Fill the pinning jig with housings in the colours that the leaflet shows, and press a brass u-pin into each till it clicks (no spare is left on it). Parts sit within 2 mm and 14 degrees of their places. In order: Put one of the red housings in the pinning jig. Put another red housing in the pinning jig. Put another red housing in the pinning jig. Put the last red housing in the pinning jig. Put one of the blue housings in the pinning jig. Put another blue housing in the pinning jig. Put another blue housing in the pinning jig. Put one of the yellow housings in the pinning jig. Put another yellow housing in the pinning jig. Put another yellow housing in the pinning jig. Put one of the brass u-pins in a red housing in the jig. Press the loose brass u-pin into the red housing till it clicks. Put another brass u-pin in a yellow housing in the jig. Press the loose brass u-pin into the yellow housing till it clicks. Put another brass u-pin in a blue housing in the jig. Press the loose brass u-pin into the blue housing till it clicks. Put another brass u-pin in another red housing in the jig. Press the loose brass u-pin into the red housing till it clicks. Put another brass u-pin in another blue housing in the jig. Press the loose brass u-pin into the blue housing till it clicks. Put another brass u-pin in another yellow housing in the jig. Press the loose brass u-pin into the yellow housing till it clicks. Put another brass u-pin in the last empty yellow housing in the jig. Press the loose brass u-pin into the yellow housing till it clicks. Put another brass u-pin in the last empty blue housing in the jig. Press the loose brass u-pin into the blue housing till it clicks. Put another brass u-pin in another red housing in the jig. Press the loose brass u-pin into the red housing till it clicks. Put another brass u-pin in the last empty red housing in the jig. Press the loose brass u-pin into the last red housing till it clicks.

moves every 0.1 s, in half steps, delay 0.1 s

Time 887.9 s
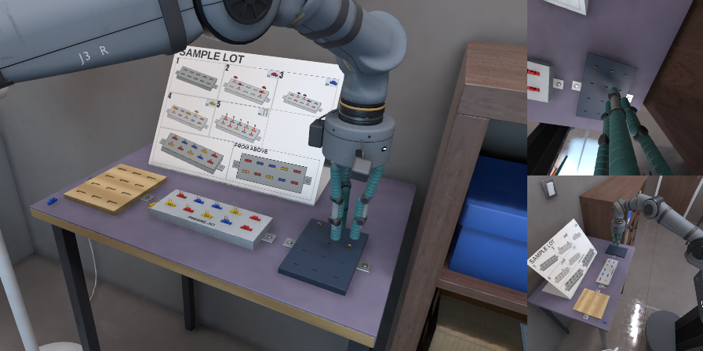C528 R539595389502600502582497557022e492504355

R507512501
R504510501
R502506501
hold
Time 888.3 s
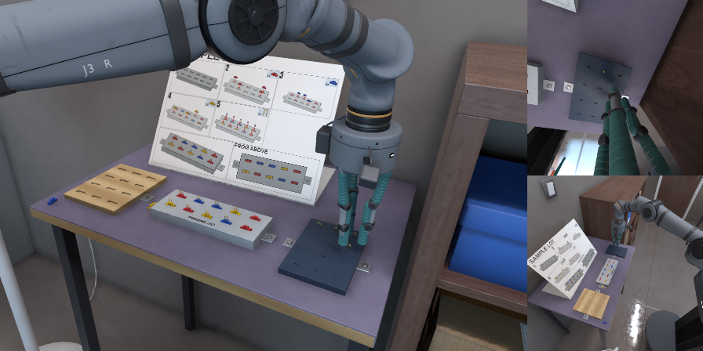C528 R542597389503600502582496557022e493508354

hold
hold
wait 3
R500508503500500500490
R502516504
